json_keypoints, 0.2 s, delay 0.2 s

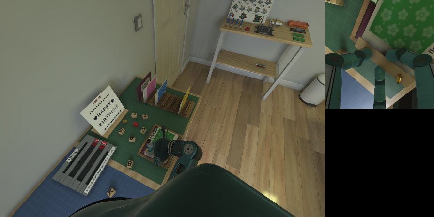R 281 -257 49, 38 12 -92, -89 -20 -40, 26, tips 0 -24 152, 18 10 150, -17 10 150. Base. Head -52 52. Camera 78 -59 768, 39 -49 -78, -78 -62 0
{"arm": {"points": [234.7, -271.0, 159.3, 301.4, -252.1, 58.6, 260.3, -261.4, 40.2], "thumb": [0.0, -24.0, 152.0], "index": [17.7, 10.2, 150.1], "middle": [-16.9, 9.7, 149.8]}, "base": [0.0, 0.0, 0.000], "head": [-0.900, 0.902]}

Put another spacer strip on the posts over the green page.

{"arm": {"points": [225.9, -273.4, 186.3, 293.5, -254.3, 85.9, 250.0, -264.2, 66.6], "thumb": [0.0, -24.0, 152.2], "index": [18.4, 10.9, 151.2], "middle": [-18.8, 10.5, 151.1]}, "base": [-0.1, 0.0, 0.000]}
